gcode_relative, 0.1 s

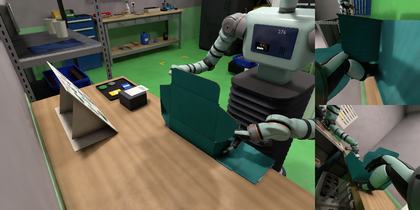R 387 -208 868, 27 63 -73, 29 67 69, 39, tips 12 13 104, 17 65 105, 3 66 105. L 530 119 822, 69 -10 -72, -4 98 -17, 0, tips 10 -33 103, 18 -40 104, 5 -45 106. Base. Camera 1024 427 1355, -48 -71 -52, -81 58 -4

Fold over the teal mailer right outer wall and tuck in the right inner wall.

T1 G91 G1 X24.5 Y-9.5 Z5.0 A0.1 B0.1 C2.7 S39.7
